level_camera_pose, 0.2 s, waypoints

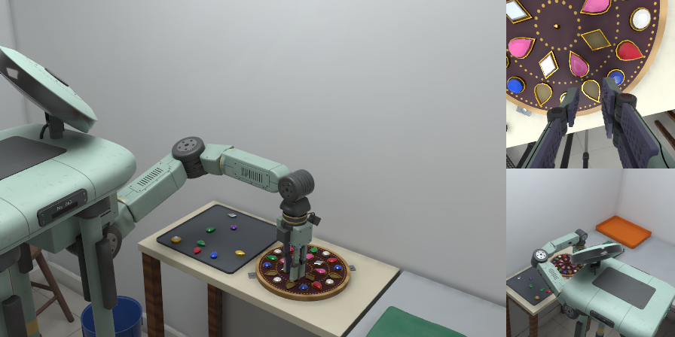R 118 848 1260, 1 100 0, 61 -1 -79, 27. Base. Camera 913, 1 41 91, 100 -2 0
R530712565501600500561499421027 B500500500

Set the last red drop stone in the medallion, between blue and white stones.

R517711573501600500570499428027
